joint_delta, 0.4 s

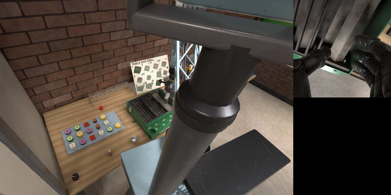R joints 16 34 -17 121 23 27 3, 541 -273 158, 3 0 -100, 59 -81 1, 45, tips 0 -35 176, 30 33 178, 0 33 178, -30 33 178. Torso joints 596. Base. Camera -126 310 947, 63 -37 -68, -43 -90 9

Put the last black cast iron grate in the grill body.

R656523561435408531238501t500499500i500500500m500500501r500500500 B500500500
